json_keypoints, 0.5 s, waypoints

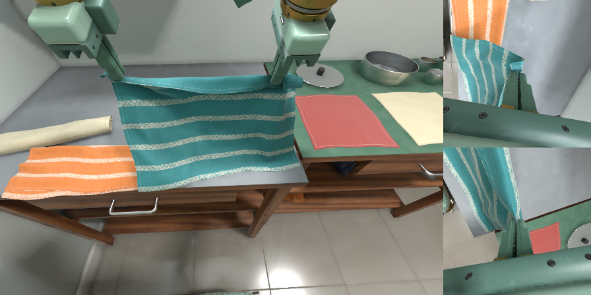R 547 -129 994, 28 -1 -96, 96 0 28, 2. L 548 172 1013, 28 1 -96, 96 -1 28, 2. Base. Head -3 52. Camera 231 -4 1178, 61 -3 -79, -5 -100 0
{"right": {"points": [513.7, -128.2, 1108.9, 536.6, -129.3, 990.6, 558.1, -129.3, 996.9]}, "left": {"points": [514.7, 171.3, 1128.1, 558.8, 172.1, 1015.9, 537.9, 172.4, 1009.9]}, "base": [0.0, 0.0, 0.000], "head": [-0.053, 0.908]}

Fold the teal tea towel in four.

{"right": {"points": [596.1, -123.5, 1095.4, 624.6, -124.0, 978.2, 646.4, -124.0, 985.8]}, "left": {"points": [595.5, 175.8, 1114.8, 646.3, 176.2, 1005.5, 624.6, 176.5, 997.9]}, "head": [-0.052, 0.907]}
